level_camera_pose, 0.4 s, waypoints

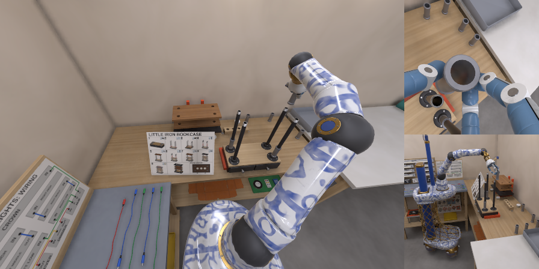R 500 347 632, 57 70 42, 60 0 -80, 16, tips 0 -37 146, 5 2 147, -6 1 147. Base. Head -6 46. Camera 1608, 0 72 70, 100 0 0
R625587408557570542560500420016t500500500i500500500m500500500 B500500500 E500500

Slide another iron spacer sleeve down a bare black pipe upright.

R626588407558570541558500418024t500515496i478489484m521490485
